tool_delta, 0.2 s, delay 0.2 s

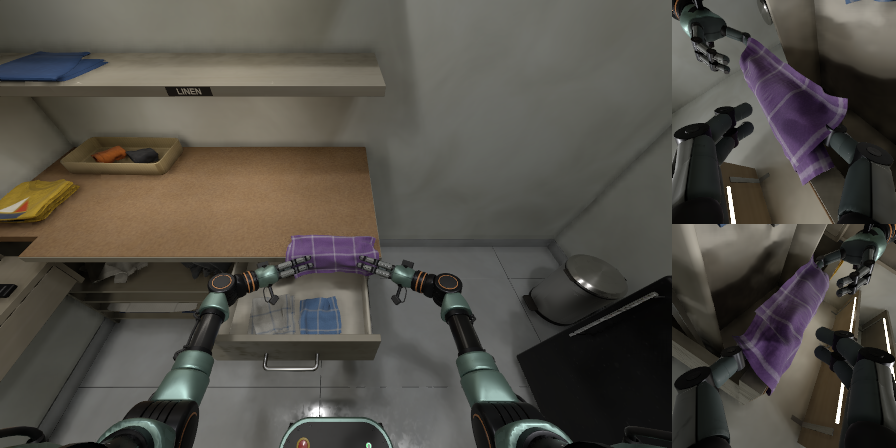R 101 674 436, -82 25 51, -47 -80 -36, 69, tips 0 -44 145, 12 42 146, -12 42 146. L -106 676 437, 82 25 51, -47 80 37, 69, tips 0 44 145, 12 -43 147, -12 -42 146. Base. Head 0 48. Camera 1465, 0 74 67, 100 0 0

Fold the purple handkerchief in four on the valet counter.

R509505494500500500501t500500500i500500500m500500500 L509495493500500500501t500500500i500500500m500500500
